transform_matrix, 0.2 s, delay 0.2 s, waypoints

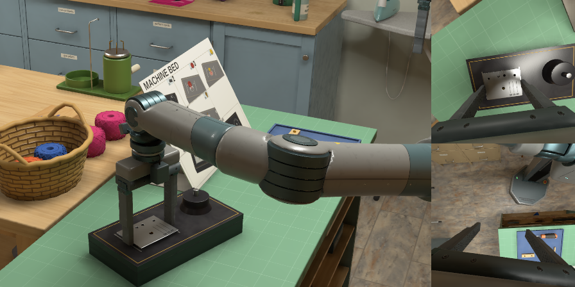R 364 -337 295, 0 0 -100, 0 100 0, 128. L 597 576 67, -1 0 -100, -19 -98 0, 100. Base. Camera -193 1541 843, 50 -76 -42, -83 -56 3
right matrix: -1.000 0.000 -0.002 0.364 0.000 1.000 -0.001 -0.337 0.002 -0.001 -1.000 0.295; gripper: 0.128
left matrix: 0.983 -0.186 -0.006 0.597 -0.186 -0.983 -0.003 0.576 -0.005 0.004 -1.000 0.067; gripper: 0.100
base: 0.000 0.000 0.000

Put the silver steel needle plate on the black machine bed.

right matrix: -1.000 0.000 -0.001 0.364 0.000 1.000 0.000 -0.337 0.001 0.000 -1.000 0.295
left matrix: 0.981 -0.194 -0.004 0.597 -0.194 -0.981 -0.003 0.577 -0.003 0.004 -1.000 0.065; gripper: 0.089
